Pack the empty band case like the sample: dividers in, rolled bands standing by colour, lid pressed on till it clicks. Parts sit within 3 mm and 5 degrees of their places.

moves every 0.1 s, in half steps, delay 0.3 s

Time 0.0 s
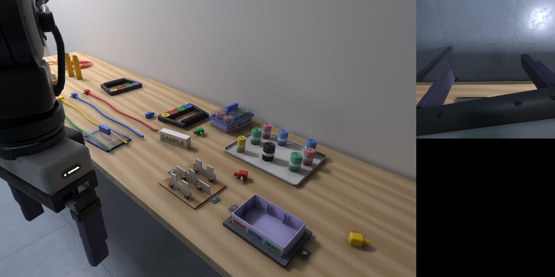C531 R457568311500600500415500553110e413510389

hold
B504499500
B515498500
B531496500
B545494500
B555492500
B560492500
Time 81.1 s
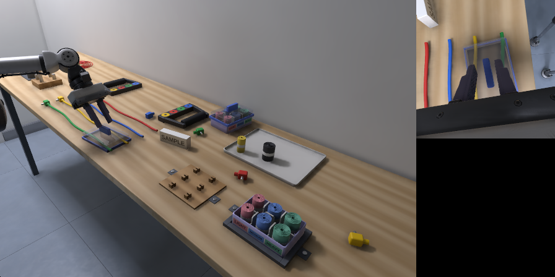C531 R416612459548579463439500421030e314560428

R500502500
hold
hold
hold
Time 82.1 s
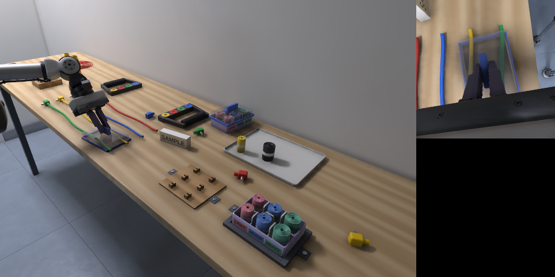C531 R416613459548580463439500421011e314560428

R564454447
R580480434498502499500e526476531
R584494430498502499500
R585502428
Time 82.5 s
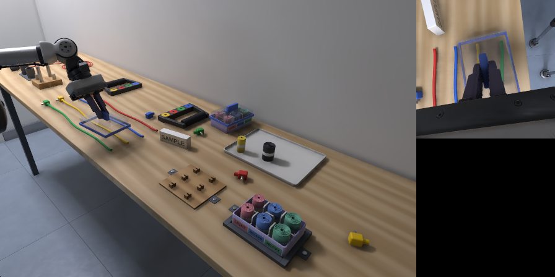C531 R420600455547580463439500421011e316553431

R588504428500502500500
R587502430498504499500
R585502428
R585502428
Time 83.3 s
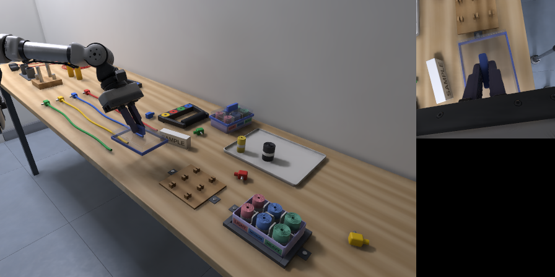C531 R456599426547580461436499423011e341544451

R587502430498502499500
R586502431500502500500
R586502431500502500500
R588502431
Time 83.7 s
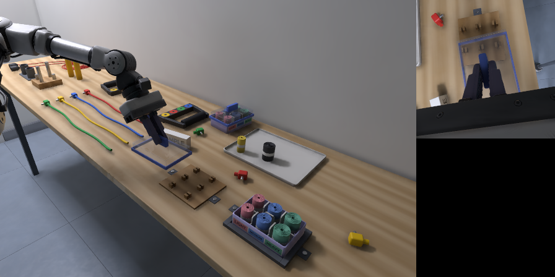C531 R474600411546579460435499424011e365537458

R587502430501502498500
R587502430501502498500
R588500431
R588500431498502499500e615520480
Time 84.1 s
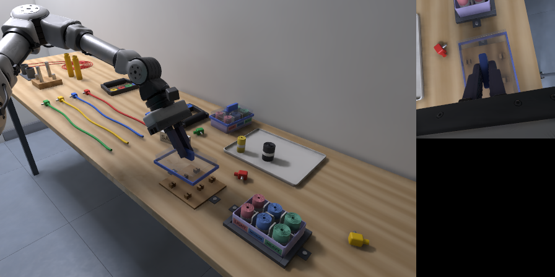C531 R493600396545580460434499425011e391531459

R587500432e609532478
R587502432500502500500
R586502431
R583502434501502498500
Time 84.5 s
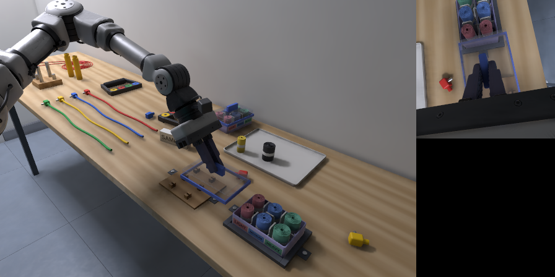C531 R511601382544579459432499426011e415533455

R576502442
R559500456
R539500470500500500500
R519500487
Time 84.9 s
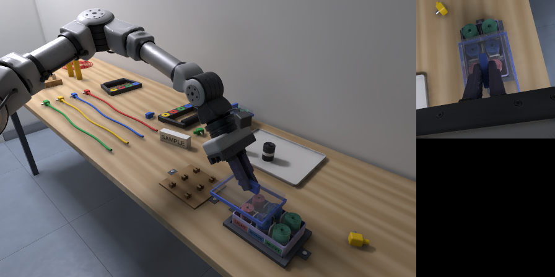C531 R528601367544580458431500427011e435535445

hold
R500500500
hold
R500500500
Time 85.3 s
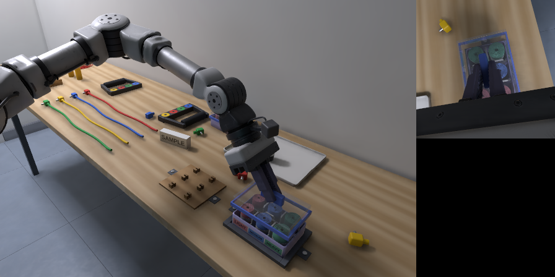C531 R535601362544580458431500427011e441536442

R499508502
R499518502
R499526502
R498526499498502499500
R498524499
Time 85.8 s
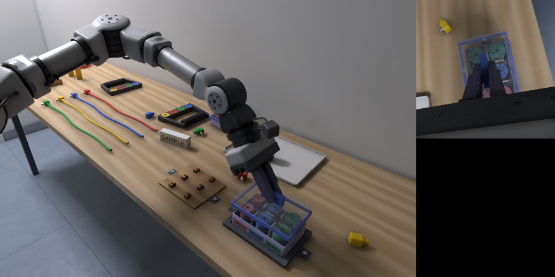C531 R535603362544580458431500427011e441537442

R500518500500500500500
R500510500
hold
hold
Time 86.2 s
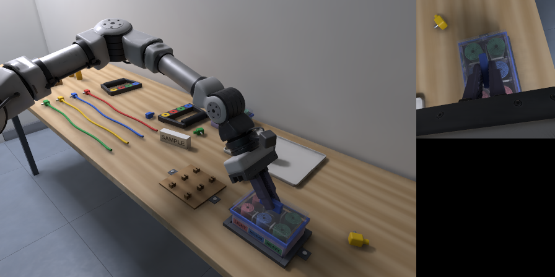C531 R535608362544579457431499428011e441540442

R502510501
R502518501
R502526501
R502532501
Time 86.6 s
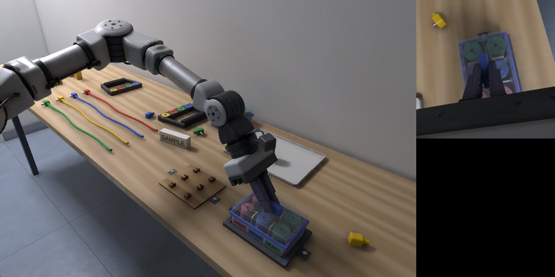C531 R535608362544579458431500428011e442539442

R500532503
R500532503
hold
hold
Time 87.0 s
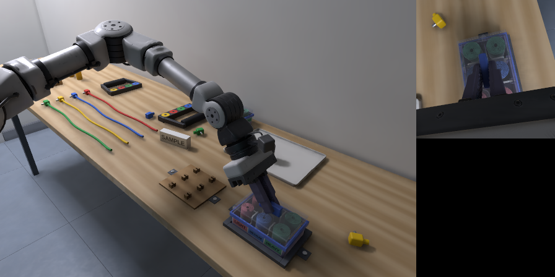C531 R535609362545578457431500428012e441540442

R500520503
R500510503
R500500503
R500492503
R500490503503500503500
hold
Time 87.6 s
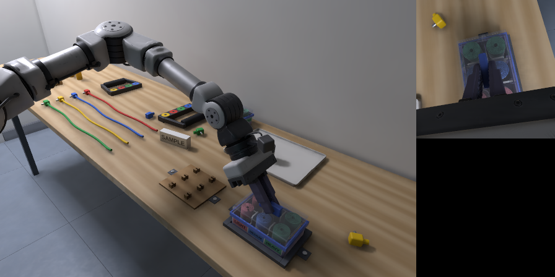C531 R535609362545578457431500428011e441540442

hold
hold
R500502500
R500506500501500498517
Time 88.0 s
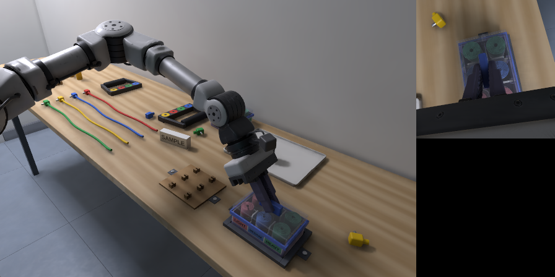C531 R535608362544579458431499428011e441540442

R502506501
hold
R500502503
hold
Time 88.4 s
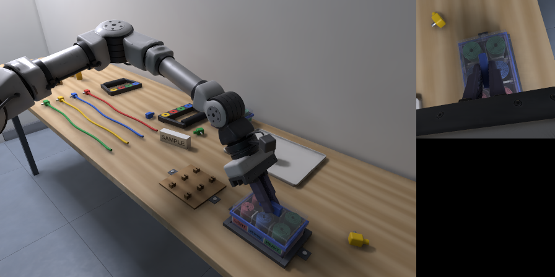C531 R535609362544579458431500428011e442540442

hold
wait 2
R500484500
R497466500
R491442508
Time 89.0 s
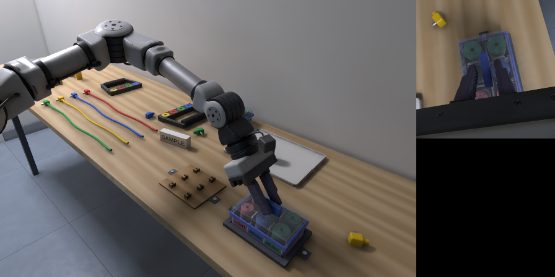C531 R535609362544579458431500428028e441540442

R483426517
R471424531
R460434537
R464452533
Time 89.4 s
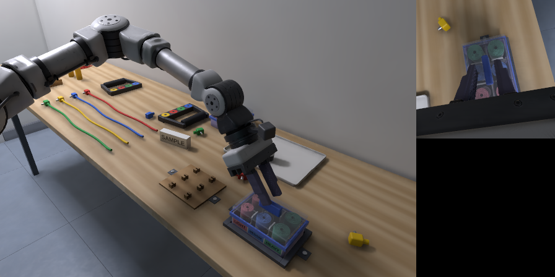C531 R533598364544579458431500428028e438535443

R476468522
R491486511
R497496503
hold
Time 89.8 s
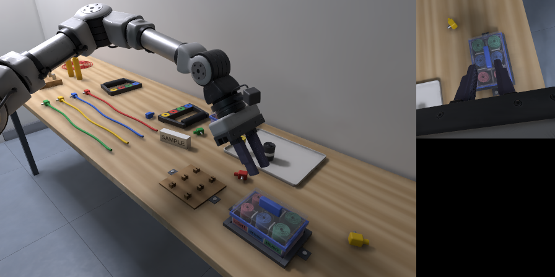C531 R526587370544579458431500428028e428530448

hold
hold
hold
hold
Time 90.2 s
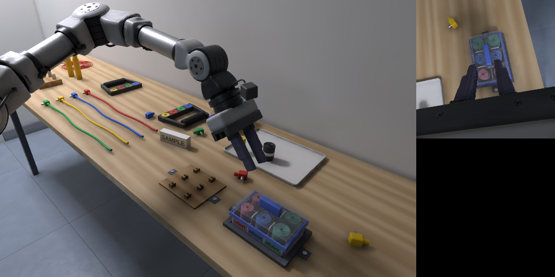C531 R526587371544579458431500428028e428530448

hold
hold
hold
hold
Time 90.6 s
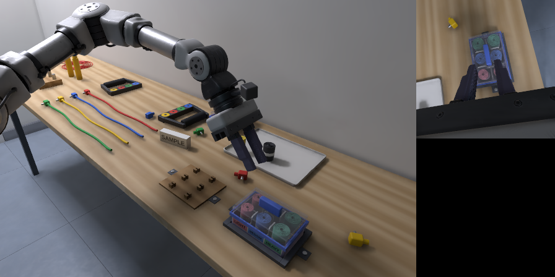C531 R526587371544579458431500428028e428530448

hold
hold
hold
hold
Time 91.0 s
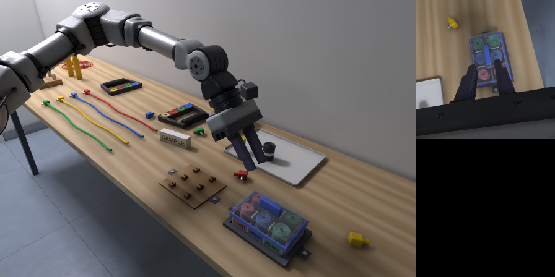C531 R526587371544579458431500428028e428530448

done
